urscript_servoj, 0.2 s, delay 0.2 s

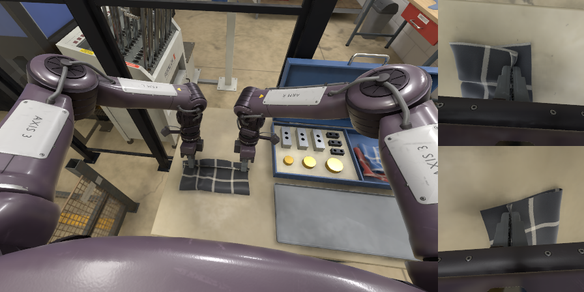R joints 92 3 -128 69 -63 33 65, 460 -47 27, -34 0 -94, -94 -1 34, 2. L joints 90 21 -123 75 -69 24 53, 456 156 17, -34 0 -94, 94 0 -34, 2. Torso joints 768. Base. Head 7 56. Camera 128 9 647, 56 7 -83, 12 -99 0
servoj([1.6119, 0.0571, -2.2287, 1.1958, -1.1074, 0.5812, 1.1413]) # right
rq_move(249) # right
servoj([1.5667, 0.3615, -2.1504, 1.3108, -1.2127, 0.4190, 0.9315]) # left
rq_move(249) # left
set_torso([0.768])
set_base([0.000, 0.000, 0.0000])
set_head([0.1205, 0.9692])

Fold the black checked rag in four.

servoj([1.6203, 0.0789, -2.2082, 1.2535, -1.0879, 0.4947, 1.1890]) # right
rq_move(255) # right
servoj([1.5858, 0.4156, -2.1362, 1.3996, -1.1864, 0.3389, 0.9719]) # left
rq_move(255) # left
